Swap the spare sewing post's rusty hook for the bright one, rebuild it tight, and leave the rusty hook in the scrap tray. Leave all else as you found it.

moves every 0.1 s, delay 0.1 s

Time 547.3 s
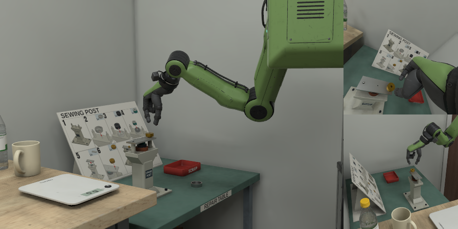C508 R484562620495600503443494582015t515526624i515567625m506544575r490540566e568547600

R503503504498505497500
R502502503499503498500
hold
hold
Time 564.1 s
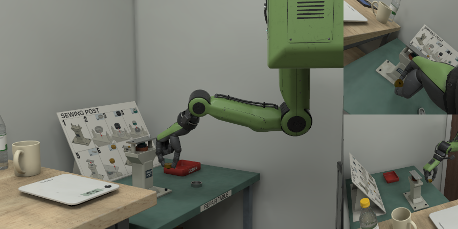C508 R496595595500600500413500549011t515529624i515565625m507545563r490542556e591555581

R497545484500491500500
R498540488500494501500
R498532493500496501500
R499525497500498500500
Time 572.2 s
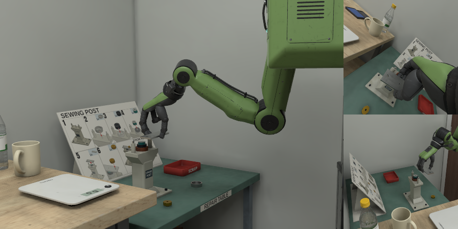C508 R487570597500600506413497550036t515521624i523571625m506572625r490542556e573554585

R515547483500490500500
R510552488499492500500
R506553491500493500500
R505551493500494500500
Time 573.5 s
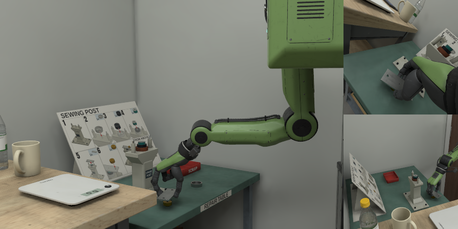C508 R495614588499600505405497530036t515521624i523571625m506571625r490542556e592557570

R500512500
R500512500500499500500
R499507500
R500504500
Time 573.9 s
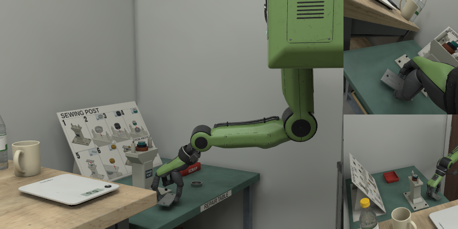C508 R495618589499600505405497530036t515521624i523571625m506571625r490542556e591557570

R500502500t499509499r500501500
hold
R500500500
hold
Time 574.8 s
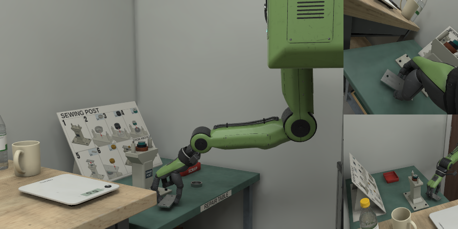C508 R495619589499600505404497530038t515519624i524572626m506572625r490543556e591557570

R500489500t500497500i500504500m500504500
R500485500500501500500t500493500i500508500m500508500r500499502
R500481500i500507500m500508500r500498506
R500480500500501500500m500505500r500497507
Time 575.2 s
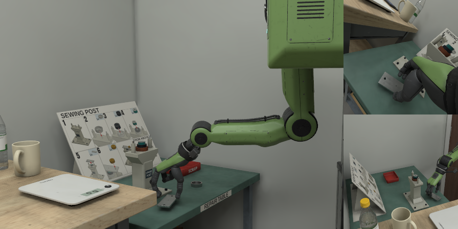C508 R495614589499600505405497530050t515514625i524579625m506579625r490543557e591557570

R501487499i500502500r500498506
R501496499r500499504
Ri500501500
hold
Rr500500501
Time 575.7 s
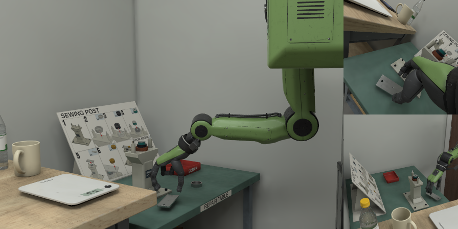C508 R495609589499600505405497531056t515511624i524582625m506582625r490540565e592557571

Rt500498501i499504501m500496498
Rt500491501i497511501m499482489
Rt500483500i494518500m499469472
Rt501481498i494518498m500469461
Rt501487497i495510497m503483464
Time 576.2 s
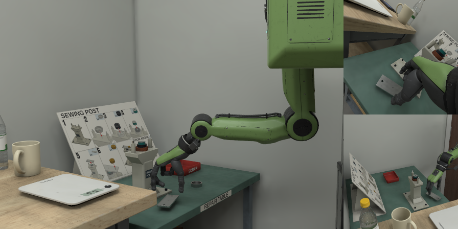C508 R495609589499600505405497531062t514501626i520595627m504561611r490540566e592557571

hold
hold
Rm500500498
hold
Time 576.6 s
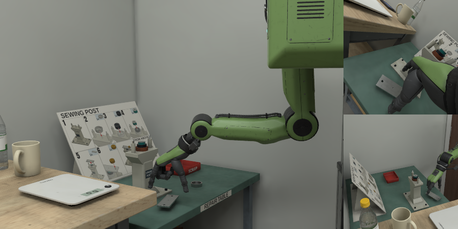C508 R495609588499600505405497531072t515488623i515605624m507544575r490540566e592557571

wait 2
R499489500503497499500t500514502i500487502
R498478500506493499500t500518502i500482502
R497470501508490498500t500516501i500485501
R496465502510489498500t500512500i500489500
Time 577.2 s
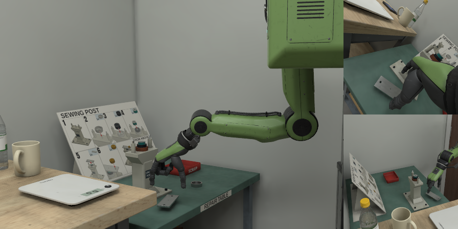C508 R495604589499600509403497526054t515500624i515593626m507544575r490540566e592557571

R495462503511488498500t500502500i499500500
R494462504511488498500t500507500i500495500m500500498r500500499
R493462506511489499500t500504500i500497500m500500499r500501500
R490462508512489499500
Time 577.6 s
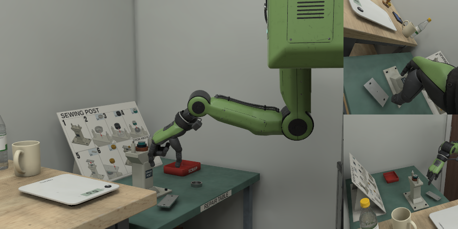C508 R493588591499597525400497508041t515509625i515585626m507544574r490540566e589557574

R485463513513490500500t500498500i500500499r500500501
R480467519513491501500t500503500i500496500r500500499
R474477526514492501500t500502500i500497500r500499500
R470487529513493501500t500503500i500496500
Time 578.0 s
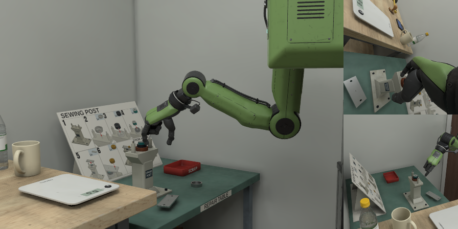C508 R487572597494590542400497492036t515512625i515581625m507544574r490540566e581556579

R473497527510495501500t500507499i501492499m500500498r500500498
R479504521506498501500t500501500i500501500m500500501r500501500
R489506512503499501500i500503500r500500501
R496505504
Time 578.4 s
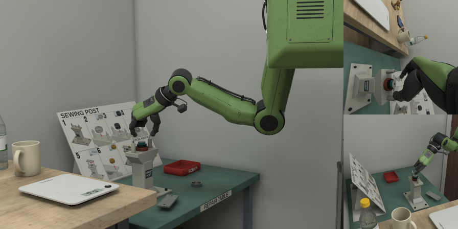C508 R476570609490583555401498485027t515518624i516575625m507544573r490540565e572554584

hold
hold
hold
hold
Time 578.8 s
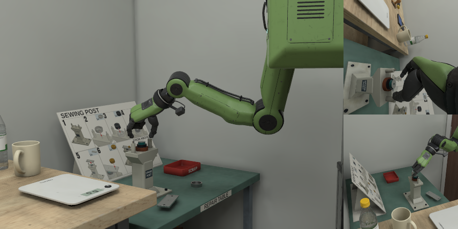C508 R475571610489582555401498484031t515516625i515579625m507544575r490540566e572554585

R500509499500499500500t500506500i500495500
R500517499500498500500
R500517499i500496500
R500511499500499500500t500504500i500496500
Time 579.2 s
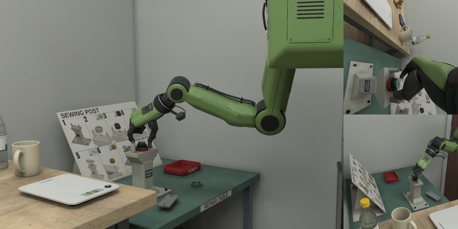C508 R474576610488583555402498483024t515520625i515574625m507544575r490540566e573554584

R500506499t500504500i500496500
R500502500t500504500i500496500
Rt500505500i500496500
Rt500499500i500496500
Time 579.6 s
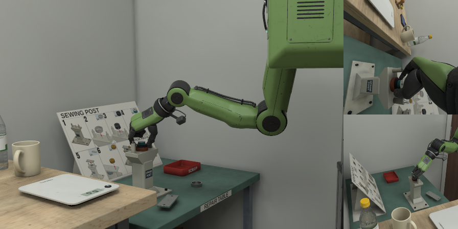C508 R474578610488583555402498482018t515524625i516570625m507544575r490540566e574555583

Ri500496500
Rt500505499m500500499
Rt500511498i500494499m500500497r500501498
Rt501515497i501490497r500500497
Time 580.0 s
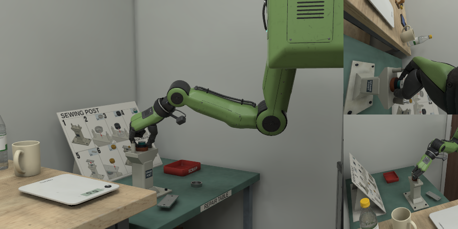C508 R474578610488583555402498482017t515524625i515568626m507544574r490540566e574555583

Rt501512497m500500497r500500497
Rt501513497i502488497m500500497r500500497
Rm500500497r500500497
R500496499m500500497r500500497
R500493500
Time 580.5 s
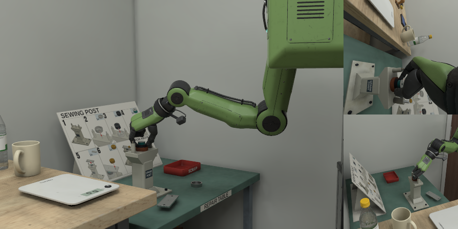C508 R474578610488583555402498482015t515526624i516568625m507544569r490540561e574555583

R500489500500501500500m500500497r500501497
R500485500
R500483500500501500500m500500497r500501498
R499482500500502500500
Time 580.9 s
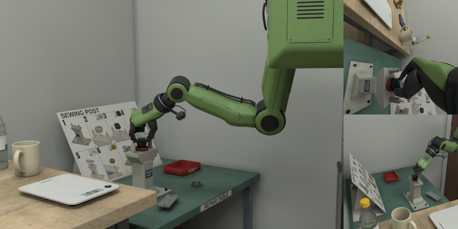C508 R475574610489582555401498483015t515526624i516568625m507544566r490541558e573554584

R499481505500503500500m500501498r500501499
R499482512500505500500
R498488526500509500500
R496494539500512500500m500500499r500501499
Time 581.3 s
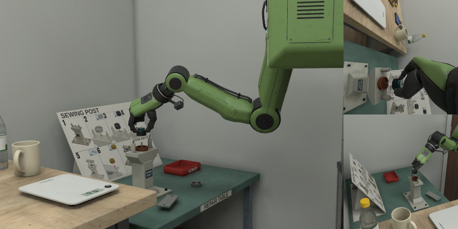C508 R474566612491582556401498488016t515526624i516568625m507545563r490542557e569553587

R496501547500514500500
R497505550500514500500
R499512549501512500500
R502521544501509500500
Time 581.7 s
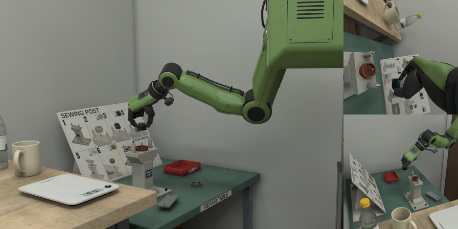C508 R473566631503583556400498507016t515526624i516568625m507545563r490543556e566547598

R506532534
R509542523
R511548512500497500500
R511549505500495500500
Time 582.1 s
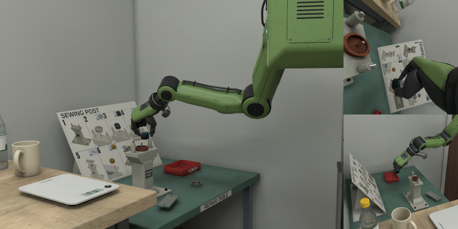C508 R476580646507583556401498515016t515526624i516568625m507545563r490543556e567545603

R511550502500494501500
R511549502500494501500
R509546501500495500500
R507540500500495500500
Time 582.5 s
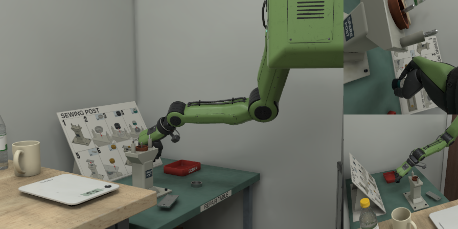C508 R480601648503583556400498508016t515526624i516568625m507545562r490543556e572547599

R503532500
R502525499500498500500
R500516499500498500500
R500510500
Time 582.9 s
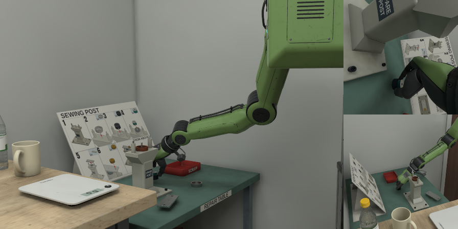C508 R482616648500583556400498503016t515526624i516568625m507545562r490543556e569549596

R500506500
R500504499
hold
R500500500
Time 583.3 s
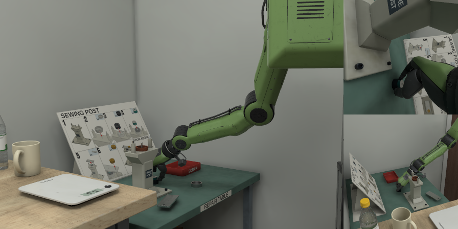C508 R482619648499583556400498502016t515526624i516568625m507545562r490543556e567549595

hold
hold
R500499500t500506499i500494499
R500498500t500501500i500500501
R500496500t500498500i500501500
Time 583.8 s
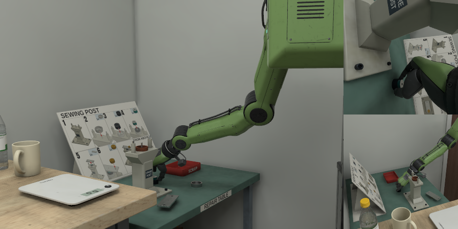C508 R482619648499583556400498502016t515526625i515568626m507545562r490543556e567549595

R500493500t500497500i501502500
R500487499500501500500t500496500i500503499
R500481499500502500500t500492500i500508500m500499503r500499502
R500476500500503500500t500488500i500512500m500499507r500498506
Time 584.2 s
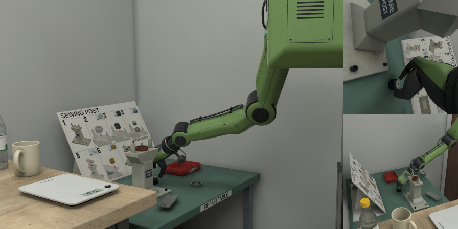C508 R482615648500583556400498503022t515522625i516572626m507545563r490543556e569549596

R500471500499504500500i500510500m500498507r500497507
R499462497499506500500m499500506r500498506
R499453496499507500500m499500505r500500504
R498448494498509500500
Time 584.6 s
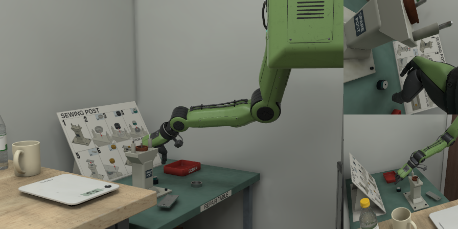C508 R482603648503583555400498508037t515511625i516583626m506543570r490540563e573548599

R498446491498509500500m500500502r500500502
R496447485498507500500
R495452477498504500500
R493465464498497500500
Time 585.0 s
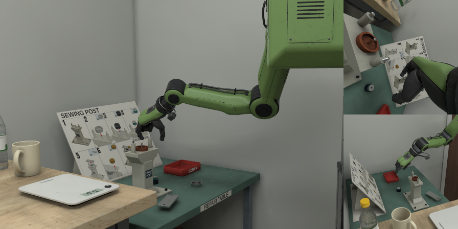C508 R481578642509585552402498521038t515511625i516583626m506543574r490540566e573545603

R492478454498491500500
R491490448498487500500
R491498447498485500500
R492506455499486499500
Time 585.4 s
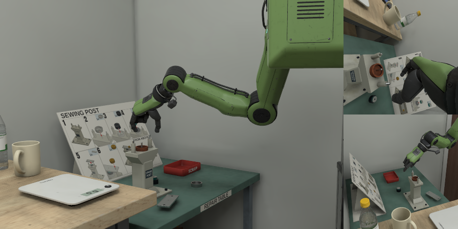C508 R477569622501586551400498507038t515511625i516583626m506543574r490540566e570549596

R494511465499489500500
R497511480499493500500
R499508492
hold
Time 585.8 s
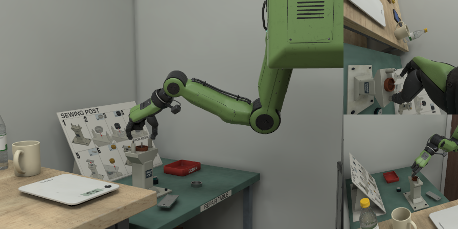C508 R475573610495587550400498493038t515511625i516583626m506543574r490540566e570554585

hold
hold
hold
R500509500500499500500t500504500i500496500
R500518500500498500500
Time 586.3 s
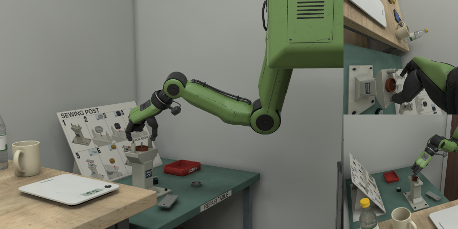C508 R474574610495587549400498493038t515511625i516583626m506543574r490540566e570554584

R500518500t500504500i500495500
R500512500500499500500t500504500i500495500
Ri500495500
R500502499t500504500i500495500
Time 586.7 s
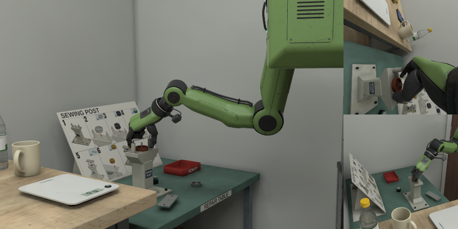C508 R474580610494587549400498491030t515515625i516577626m506543574r490540566e571554583

Rt500504500i500495500
Rt500504500i500495500
Rt500505500i499494500
Rt500502499i499498499
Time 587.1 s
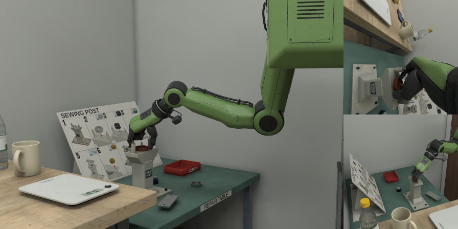C508 R474581609494587549400498491024t515519625i516572626m506543574r490540566e572555583

Rt500506499i500494499m500500499r500500499
Rt501510498i502490498m500500497r500500497
Rt501512498i502488497
Rt501513498i501487497m500500497r500500497
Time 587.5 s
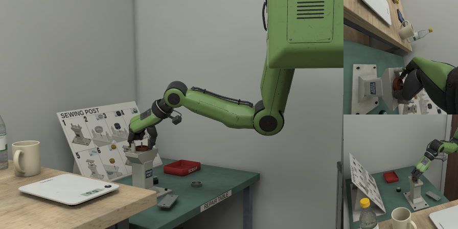C508 R474581610494587549400498491022t515520624i515571626m506543573r490540565e572555583

R500499500m500500497r500500497
R500496500t501509499i501492499m500500497r500500497
R500492500m500500497r500500497
R500487500500501500500t500506499i501494499m500500497r500501497
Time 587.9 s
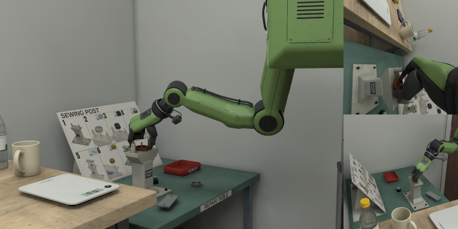C508 R474580610494587549400498491022t515520625i515570625m506543568r490540561e571555583

R500484500500502500500m500501498r500501499
R500482500r500502500
R500479501500502500500t500508498i501492498r500501500
R502477505500504500500t500509498i501491498m500500499r500501499
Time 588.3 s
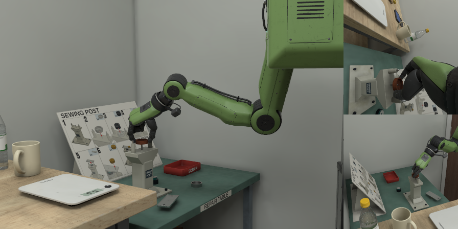C508 R474574610495587549400498492023t515520625i515571626m506544566r490541559e570554584

R504477510500506500500t500510498i501490498m500500498r500501498
R508480522500510500500t500512498i501489497
R512483533500514500500t500513498i501488497
R514485538500517500500m500501499r500500499
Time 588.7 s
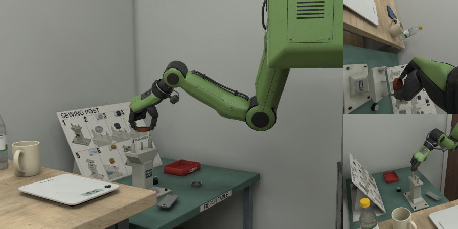C508 R476564614499587550400498502022t515520624i515570625m506544564r490543557e567551590

R515485538500517500500
R514485536500517500500
R513485535500518500500
R513486534500518500500
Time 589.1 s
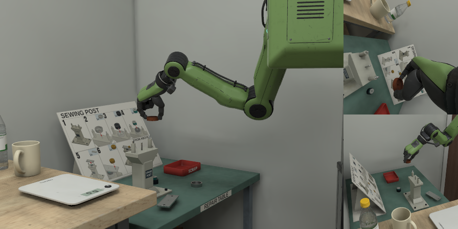C508 R483558630512587548404498527022t515520624i515570625m506545563r490543556e568545603

R513487534501517500500
R513489534501517499500
R513491534500518499500
R514496536500518500500
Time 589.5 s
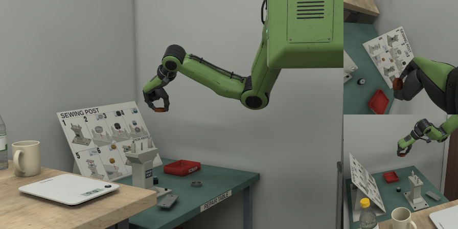C508 R488554643522587544413498549022t515520624i515570625m506545563r490543556e567538612

R515504538501517500500
R516516539501514500500
R516528538501511500500
R514539531
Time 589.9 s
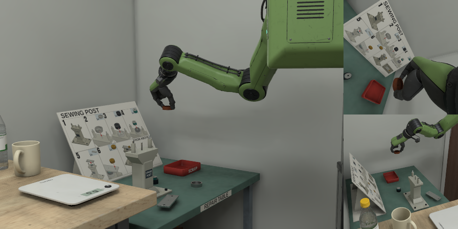C508 R496555660534587536430498571022t515520624i515570625m506545563r490543556e567532618

R511546524500499500500
R509549520500494500500
R509550518500491500500
R509551517500490500500
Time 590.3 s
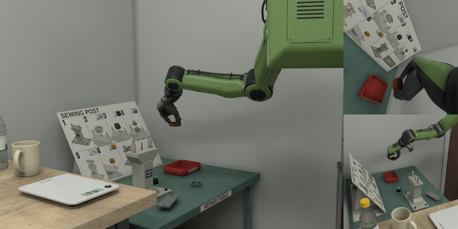C508 R501574672535587535431499573022t515520624i515570625m506545563r490543556e572533618

R509551517500489501500
R508550516500488501500
R507547514500489500500
R505541510500490500500
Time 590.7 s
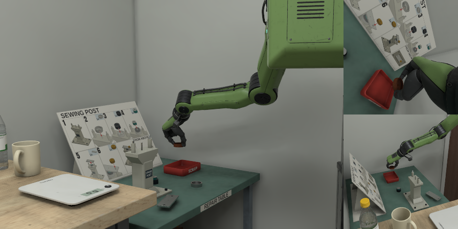C508 R505593680531587539423499563022t515520624i515570625m506545563r490543556e574536615

R503532506500492501500
R501518502500495501500
hold
Rt500511498i501490498
